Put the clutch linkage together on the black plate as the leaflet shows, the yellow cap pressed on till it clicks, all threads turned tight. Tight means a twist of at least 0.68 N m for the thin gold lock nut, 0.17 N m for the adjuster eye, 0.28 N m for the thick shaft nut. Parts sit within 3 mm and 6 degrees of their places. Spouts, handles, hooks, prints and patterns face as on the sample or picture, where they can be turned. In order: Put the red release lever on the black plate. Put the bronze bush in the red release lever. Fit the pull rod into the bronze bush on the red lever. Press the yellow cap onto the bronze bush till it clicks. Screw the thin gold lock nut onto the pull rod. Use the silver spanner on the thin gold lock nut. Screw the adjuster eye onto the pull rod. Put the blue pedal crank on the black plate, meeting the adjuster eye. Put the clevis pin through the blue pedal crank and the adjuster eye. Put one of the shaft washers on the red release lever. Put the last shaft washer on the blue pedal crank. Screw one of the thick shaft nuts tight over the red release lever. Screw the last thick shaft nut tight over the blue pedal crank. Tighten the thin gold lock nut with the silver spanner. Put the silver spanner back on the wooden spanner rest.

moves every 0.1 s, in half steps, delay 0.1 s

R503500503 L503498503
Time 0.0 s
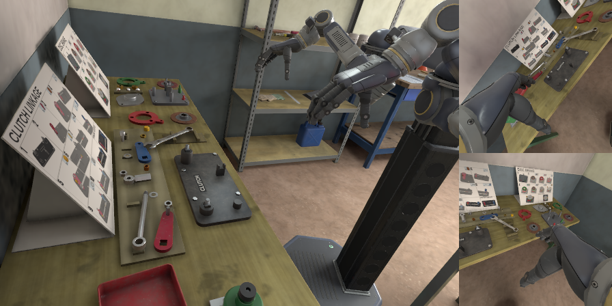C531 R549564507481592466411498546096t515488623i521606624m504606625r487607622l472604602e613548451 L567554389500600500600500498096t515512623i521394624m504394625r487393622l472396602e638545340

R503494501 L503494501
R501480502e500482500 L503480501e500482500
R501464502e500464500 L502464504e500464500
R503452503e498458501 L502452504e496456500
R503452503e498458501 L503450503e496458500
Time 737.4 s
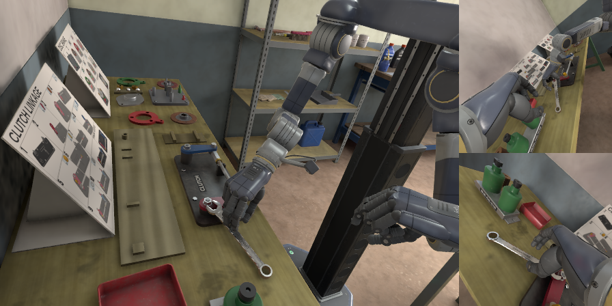C531 R525619371490598481433479428033t515523624i523571625m507571625r490541566l479539559e562598474 L572580336461588526573547451013t515473624i516434625m506457574r490460566l479461560e637595359

Rt500504500i500497500m500498500r500500499l500500499
Rt500499500i500499500m500501500r500500501l500500501
Rt500504500i500497500m500498500r500500499l501500500
Rt500499500i500501500m500499500r500500501l500500501
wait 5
R501500502504502500500
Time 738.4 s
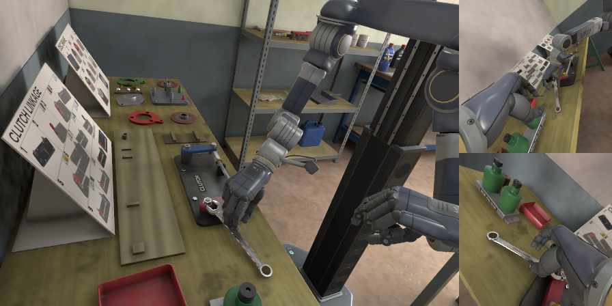C531 R525619371490598481433479428030t515524624i523570625m506569625r490540566l478539560e562598474 L572580336461588526573547451013t515473624i516434625m506457574r490460566l479461560e637595359

R501502497509502501500
R500502496511504500500
R500502496513506499500
R500502496515508500500
R500502494515508500500
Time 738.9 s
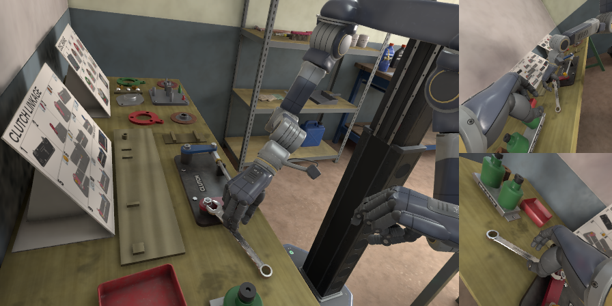C531 R524620370490599491431486429030t515524624i523570625m506569625r490540566l478539560e558595468 L572580336461588526573547451013t515473624i516434625m506457574r490460566l479461560e637595359

R500502494515506500500
R500504494515506500500
R500504494515506500500
R500502496515506500500
R501502497513506499500
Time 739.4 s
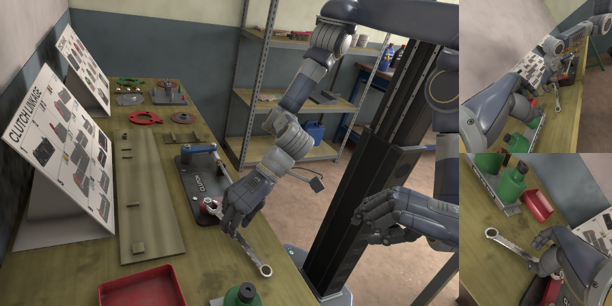C531 R524621368489599507426497432030t515524624i523570625m506569625r490540566l478539560e555590459 L572580336461588526573547451013t515473624i516434625m506457574r490460566l479461560e637595359

R501500497508506499500
R499498498506504500500
hold
hold
R502500504
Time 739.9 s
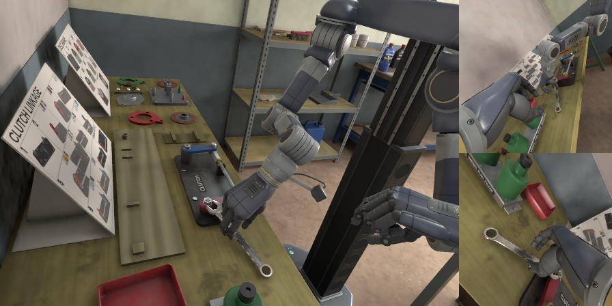C531 R524621368490599514424501435030t515524624i523570625m506569625r490540566l478539560e554588455 L572580336461588526573547451013t515473624i516434625m506457574r490460566l479461560e637595359

hold
hold
R501502502
R502506504501500502500
R500512506
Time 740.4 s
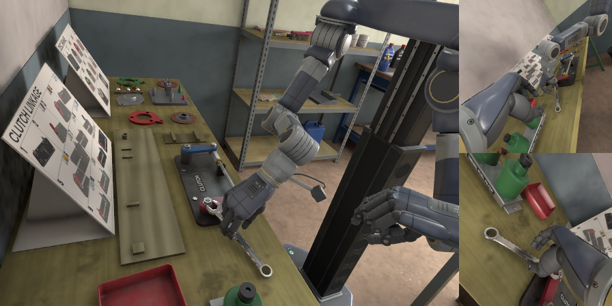C531 R524622368490599514424501435030t515524624i523570625m506569625r490540566l478539560e554588455 L572580336461588526573547451013t515473624i516434625m506457574r490460566l479461560e637595359

R500516506
R500514506
R500512506
R500510504
R502508504
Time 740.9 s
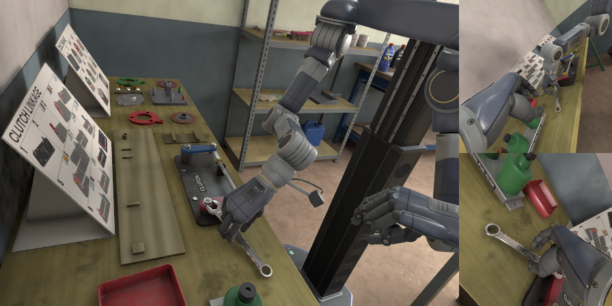C531 R524626369489598514424501435030t515524624i523570625m506569625r490540566l478539560e555589457 L572580336461588526573547451013t515473624i516434625m506457574r490460566l479461560e637595359

hold
hold
hold
Rt500504500i500495500m500496500
hold
Ri500495500m500496500
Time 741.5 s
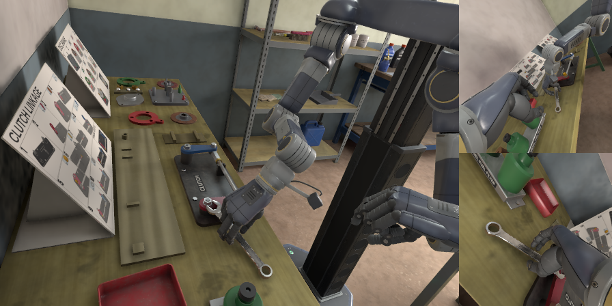C531 R524627369489598514424501435029t515525624i523569625m506568625r490540566l478539560e555590457 L572580336461588526573547451013t515473624i516434625m506457574r490460566l479461560e637595359

Rt500503500i500495500m500496500
Rt500503500i500495500m500496500
Ri500495500m500496500
Rt500503501i500495500m500496501
Rt500498500i500500499m500496500
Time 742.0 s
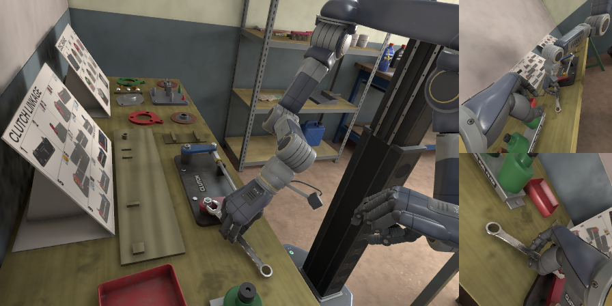C531 R524627369489598514424501435017t515529624i524561626m506562625r490540566l478539560e555590457 L572580336461588526573547451013t515473624i516434625m506457574r490460566l479461560e637595359

Rt500501500i500498500m500499500
Rt500508498i500496499m500498499r500500499l501500499
Rt501514496i499493498m500497497r500500497l501500497
Rt501516495i499492497m499495497
Rt501514496r500500497
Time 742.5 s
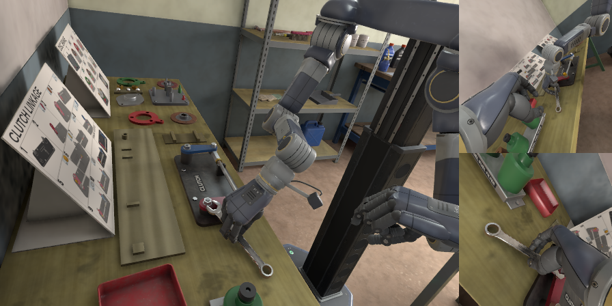C531 R524627369489598514424501435015t515531624i524560626m507560625r490540564l479539557e555590457 L572580336461588526573547451013t515473624i516434625m506457574r490460566l479461560e637595359

Rt501514496i498491497m499493498r500500497l501500498
Rl501500498
Rr500500497l501500498
Rr500500497l500500498
hold
Rr500501497l500500498
hold
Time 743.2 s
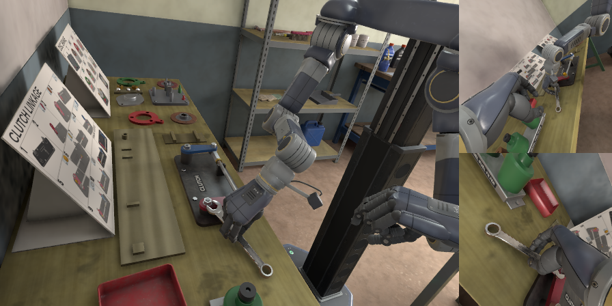C531 R524627369489598514424501435014t515530624i523559625m506560625r491541558l479539553e555590457 L572580336461588526573547451013t515473624i516434625m506457574r490460566l479461560e637595359

hold
Rr499501499l500501499
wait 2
R501498502r500501499l500501499
R501496502
R503492501498500501500
R503486501
R503484503496498500500
R502484506493498499500
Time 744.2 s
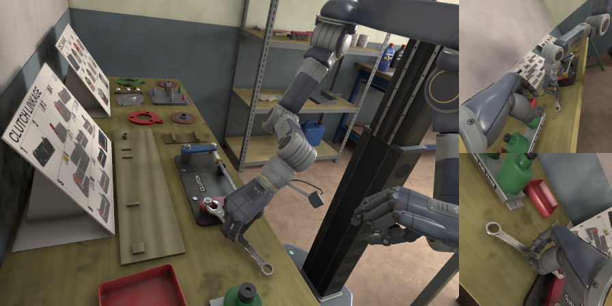C531 R524626369489599513424500435014t515530624i523559625m506560625r490542556l478541551e555590457 L572581336461588526573547451013t515473624i516434625m506457574r490460566l479461560e637595359

R503482507491498495500
R506482508489496494500
R506482508490496496500
R504482509490496496500
R503484507490496496500e497506519
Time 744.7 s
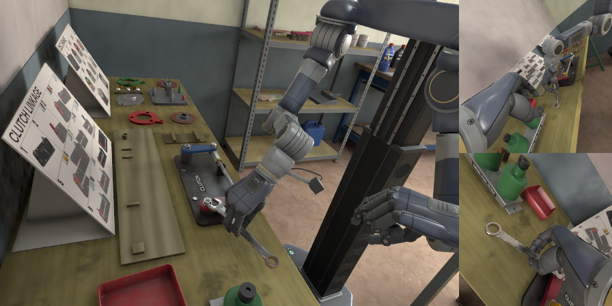C531 R525621370493600504426497433014t515530624i523559625m506560625r490542556l478541551e556592462 L572580336461588526573547451013t515473624i516434625m506457574r490460566l479461560e637595359

R503486507490496496500
R503486507492498497500
R504490505495498498500
R502496504497500499500
hold
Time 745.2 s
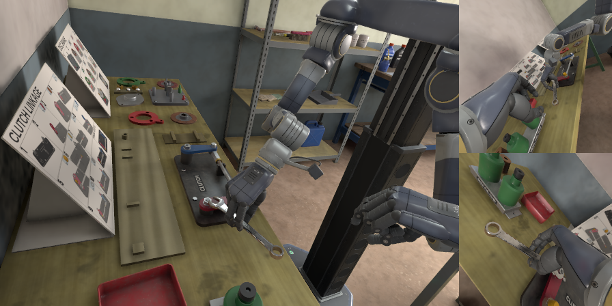C531 R526618370496600496428495431014t515530624i523559625m506560625r490542556l478541551e556594465 L572580336461588526573547451013t515473624i516434625m506457574r490460566l479461560e637595358

hold
R501496502
hold
R501498502501500502500
R500500504
R498500505502500504500
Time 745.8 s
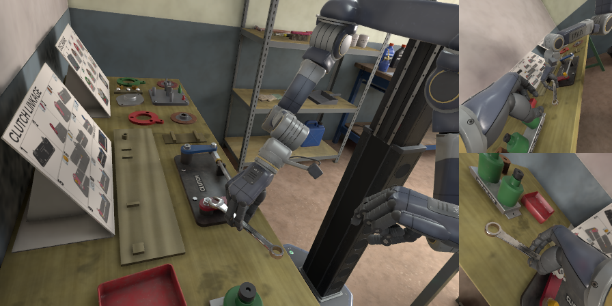C531 R525618370496600497428495431014t515530624i523559625m506560625r490542556l478541551e556594465 L572580336461588526573547451013t515473624i516434625m506457574r490460566l479461560e637595358

R494500507
R492500507501500502500
R491498510
R489498511
R490498508
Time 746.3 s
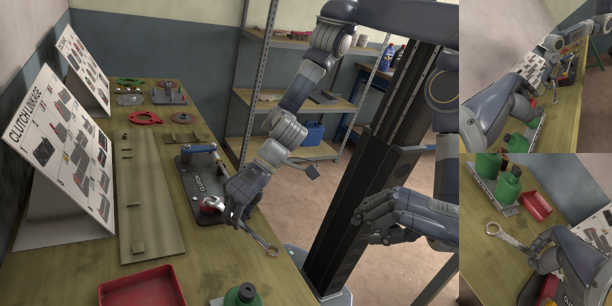C531 R523619372494600498428494431014t515530624i523559625m506560625r490542556l478541551e556594466 L572580336461588526573547451013t515473624i516434625m506457574r490460566l479461560e637595358

R492498507
R496498506
hold
hold
R502498504
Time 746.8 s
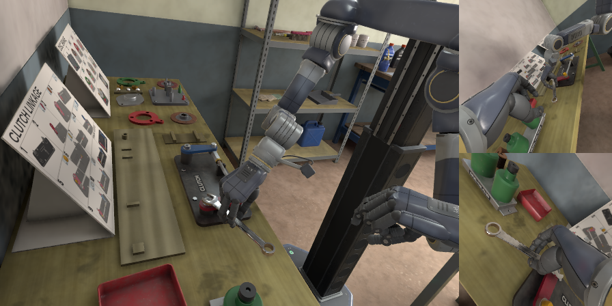C531 R522619373494600498428494431014t515530624i523559625m506560625r490542556l478541551e556594466 L572580336461588526573547451013t515473624i516434625m506457574r490460566l479461560e637595358

hold
R500500504
hold
R502502504
R503502501
R503502501
hold
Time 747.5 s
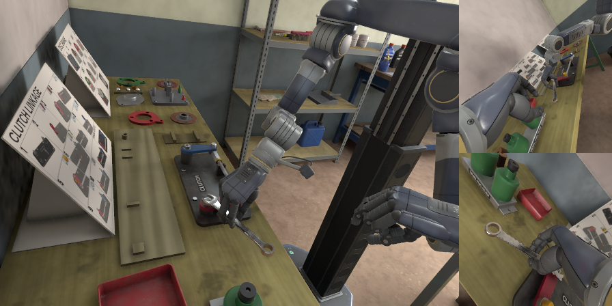C531 R522620373494600498428494431014t515530624i523559625m506560625r490542556l478541551e556594467 L572580336461588526573547451013t515473624i516434625m506457574r490460566l479461560e637595358

hold
hold
R502500504
hold
hold
R502498504
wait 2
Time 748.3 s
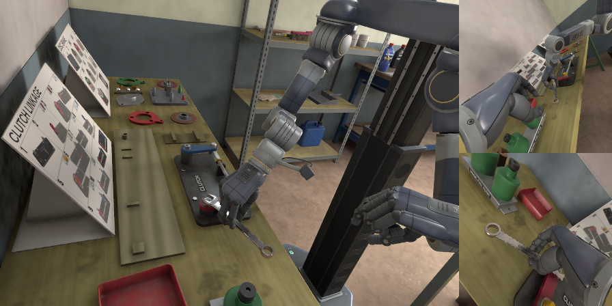C531 R522621373494600498428494431014t515530624i523559625m506560625r490542556l478541551e557594467 L572580336461588526573547451013t515473624i516434625m506457574r490460566l479461560e637595358

hold
R504498505500498500500
R505498507500496500500
R505498507500496500500
R504498505500496500500
hold
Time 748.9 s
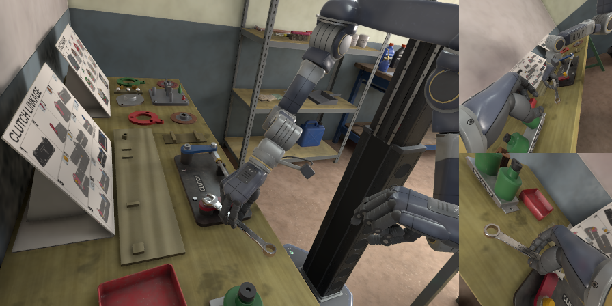C531 R522621374494600498430494429014t515530624i523559625m506560625r490542556l478541551e557595468 L572580336461588526573547451013t515473624i516434625m506457574r490460566l479461560e637595358

R501498502500498500500
R500498500
R498498501
hold
R501498502500502500500
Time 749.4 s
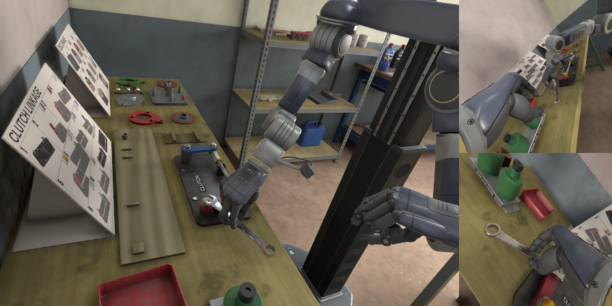C531 R522621374494600498430495428014t515530624i523559625m506560625r490542556l478541551e557595468 L572580336461588526573547451013t515473624i516434625m506457574r490460566l479461560e637595358

R501498502500504500500
R501498502498504501500
R501498502498504501500
R501498502500504500500
R498498501500506500500
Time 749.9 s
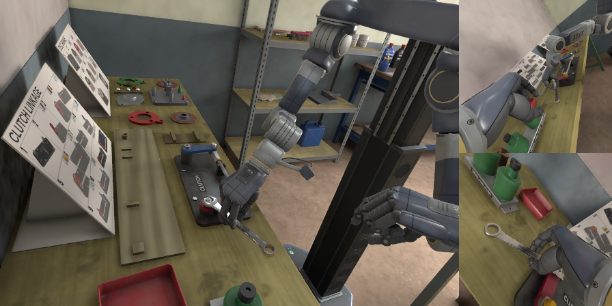C531 R522621374494600498428494431014t515530624i523559625m506560625r490542556l478541551e557595467 L572580336461588526573547451013t515473624i516434625m506457574r490460566l479461560e637595358

R497498499500506500500
R497498497500504500500
R497498497500504500500
R497496499
R497496499
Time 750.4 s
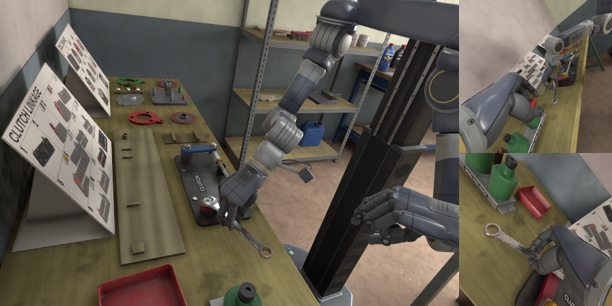C531 R521621373494600498425495434014t514530624i523559625m506560625r490542556l478541551e556594466 L572580336461588526573547451013t515473624i516434625m506457574r490460566l479461560e637595358

R500498500500502500500
R502498504
R504498505
R505498507499498503500
R505498507499496503500
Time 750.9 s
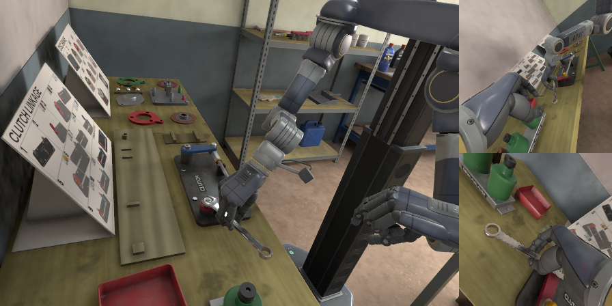C531 R521621373494600498424494435014t515530624i523559625m506560625r490542556l478541551e556594466 L572581336461588526573547451013t515473624i516434625m506457574r490460566l479461560e637595358

R505498507500496500500
R504500505499496498500
R502500504500496500500
Rm500493496r500501499l500501500
R501496502500498500500
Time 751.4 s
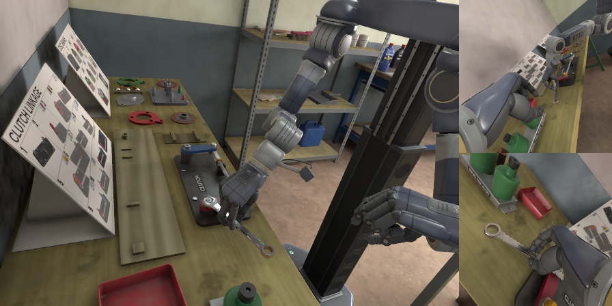C531 R522621373494600498427494432014t514530624i523559625m506560625r490542556l478541551e557595467 L572580336461588526573547451013t515473624i516434625m506457574r490460566l479461560e637595358

hold
hold
hold
R501496502498502496500
R501496502500502494500
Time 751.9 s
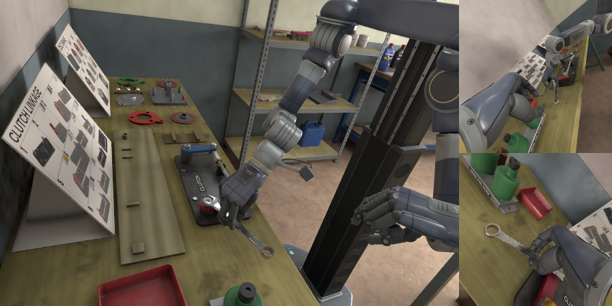C531 R522621373495600498427495432014t515530624i523559625m506559625r490543556l478542551e557594467 L572580336461588526573547451013t515473624i516434625m506457574r490460566l479461560e637595358

R501498502500500496500
R502500504499500498500
hold
R502500504
hold
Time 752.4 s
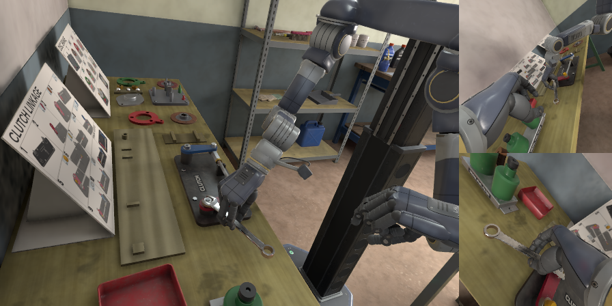C531 R522621373497600497427496432014t515530624i523559625m506559625r490543556l478542551e556594467 L572580336461588526573547451013t515473624i516434625m506457574r490460566l479461560e637595358

R499500503
hold
hold
hold
R497498497500510500500
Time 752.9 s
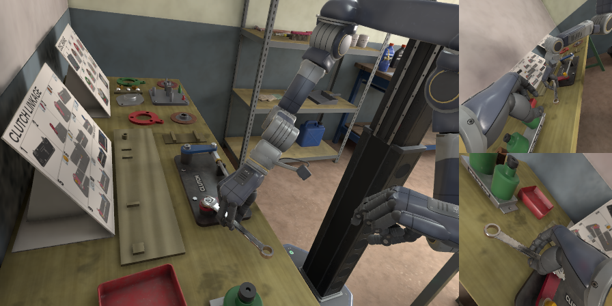C531 R521622373497600498427496432014t515530624i523559625m506559625r490543556l478542551e556594467 L572580336461588526573547451013t515473624i516434625m506457574r490460566l479461560e637595358

R487498490500522500500
R482496488498528501500
R482496488498528501500
R483496490500528500500
R481496491500526500500
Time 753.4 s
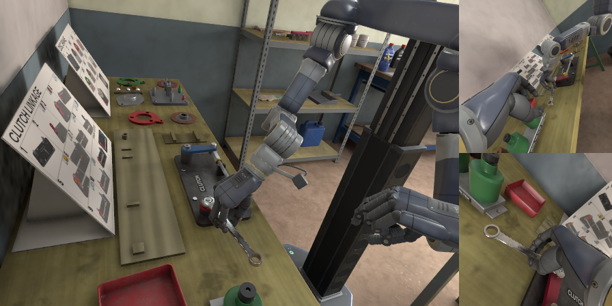C531 R517622370497600498413497451014t514530624i523558625m506559624r490543556l478542551e555591460 L572580336461588526573547451013t515473624i516434625m506457574r490460566l479461560e637595358

R487496495500516500500
hold
hold
R494498500499510503500t503516496i499493498m500494498
R486498497499518503500
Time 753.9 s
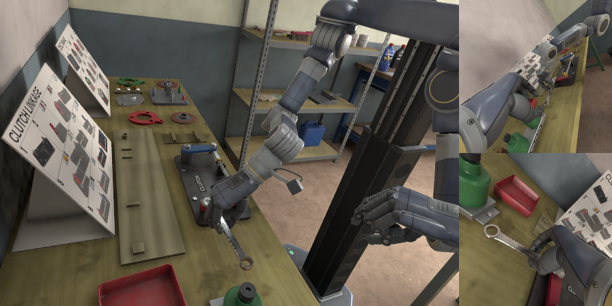C531 R515622369497600498409497459014t514529624i523558625m506559624r490543556l478542551e554589457 L572580336461588526573547451013t515473624i516434625m506457574r490460566l479461560e637595358

R481498495500522500500
R482496494500522500500
R488496498500514500500
hold
hold
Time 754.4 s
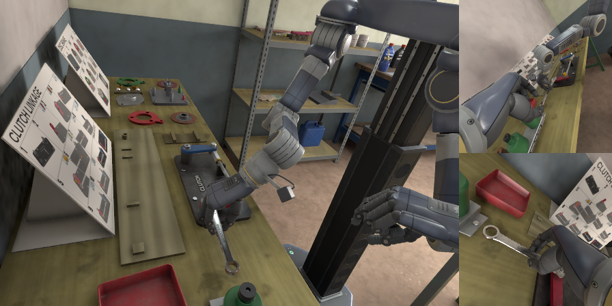C531 R512622367497600499403497474014t514529625i523558625m507559625r490543556l478542551e553586452 L572580336461588526573547451013t515473624i516434625m506457574r490460566l479461560e637595358

R496498502498504501500
R492498501500508500500
R489496500500510500500
R491496499501510502500
hold
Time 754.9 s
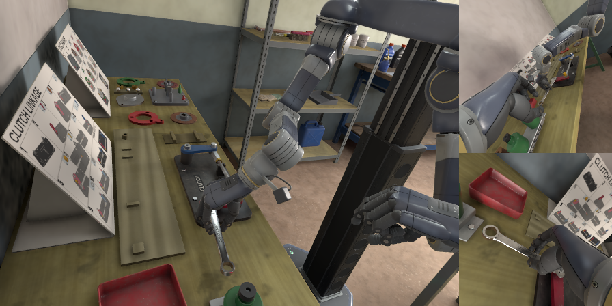C531 R510622367497600500402497481014t514529625i523557625m507559625r490543556l478542551e553585449 L572580336461588526573547451013t515473624i516434625m506457574r490460566l479461560e637595358

R496496502
hold
hold
R501498502498498501500
R503498503498494501500
R504498505500492500500t504517495i499494498m499495498
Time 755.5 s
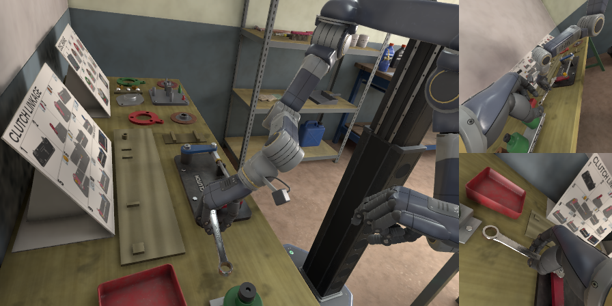C531 R510622367496600499402496481014t514529625i523558625m507559625r490543556l478542551e553585450 L572580336461588526573547451013t515473624i516434625m506457574r490460566l479461560e637595358

R506496504500490500500
R509498505500492500500
R508498503500494500500
R505498502500496500500
R504498500
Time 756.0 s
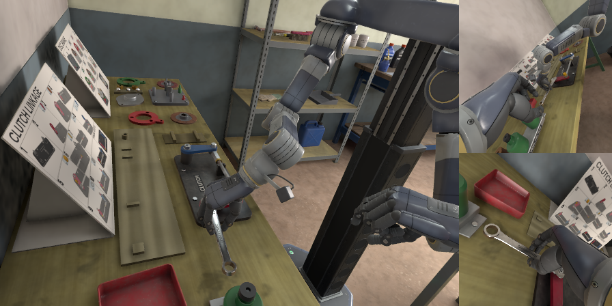C531 R511622367496600499403496474014t515530624i523559626m506559625r490543556l478542551e553586452 L572580336461588526573547451013t515473624i516434625m506457574r490460566l479461560e637595358

R504498500
R504498498
hold
R503496501
hold
